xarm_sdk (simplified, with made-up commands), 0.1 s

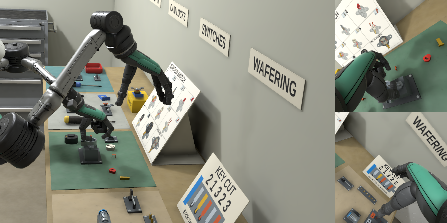R 456 -433 360, 0 0 -100, 100 0 0, 96, tips 15 -12 123, 21 106 124, 4 106 125, -13 107 122, -28 104 102. L 508 27 73, 10 0 -100, -99 12 -10, 17, tips 17 -24 107, 17 -69 108, 6 -44 73, -10 -40 64, -22 -39 58. Base. Camera -86 -1634 762, 43 85 -31, 90 -44 7
right.set_servo_cartesian([456.3, -433.4, 360.5, -180.0, 0.0, 90.0])
right.set_gripper_position(850)
right.move_thumb(15.0, -12.0, 123.1)
right.move_index(21.1, 105.6, 124.2)
right.move_middle(4.0, 106.3, 125.3)
right.move_ring(-12.5, 106.7, 121.6)
right.move_little(-28.1, 104.4, 102.2)
left.set_servo_cartesian([508.4, 26.6, 72.6, -174.5, 0.7, -96.8])
left.set_gripper_position(154)
left.move_thumb(16.7, -24.0, 107.0)
left.move_index(17.1, -69.3, 108.0)
left.move_middle(6.3, -43.5, 73.4)
left.move_ring(-10.2, -39.9, 64.1)
left.move_little(-21.7, -39.0, 57.7)
base.move(0.0, 0.0, 0.0)

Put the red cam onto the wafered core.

right.set_servo_cartesian([456.4, -433.8, 360.2, -180.0, 0.0, 90.0])
left.set_servo_cartesian([517.5, -15.2, 57.7, -176.6, 0.6, -96.8])
left.set_gripper_position(155)
left.move_thumb(17.1, -23.9, 106.1)
left.move_index(17.1, -69.4, 107.9)
left.move_middle(6.3, -43.5, 74.2)
left.move_ring(-10.2, -40.0, 65.9)
left.move_little(-21.3, -38.6, 58.5)
base.move(0.1, -0.1, 0.0)
